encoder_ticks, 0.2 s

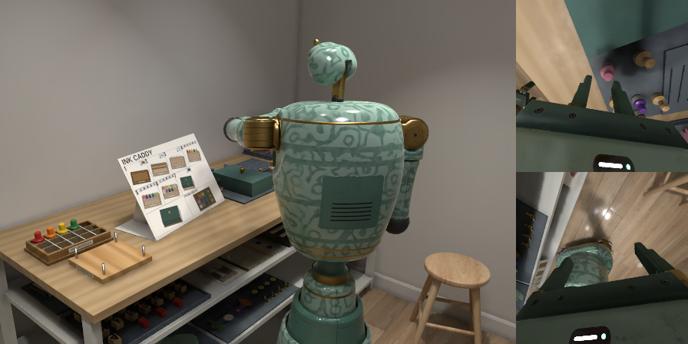R joints 1 -1 -4 101 38 -117 43, 351 -216 691, 0 0 -100, 0 -100 0, 110. L joints 85 16 -81 65 112 -110 8, 578 100 940, 0 0 -100, 97 24 0, 36. Torso joints 336. Base. Camera -1344 415 1573, 94 -11 -32, -11 -99 2
2064,2038,2003,3195,2482,712,2539,110,3013,2225,1125,2790,3324,801,2138,36,336,0,0,2048

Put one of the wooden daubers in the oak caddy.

2063,2038,2003,3196,2482,712,2539,110,3013,2226,1125,2791,3324,801,2139,36,336,24,-21,2047
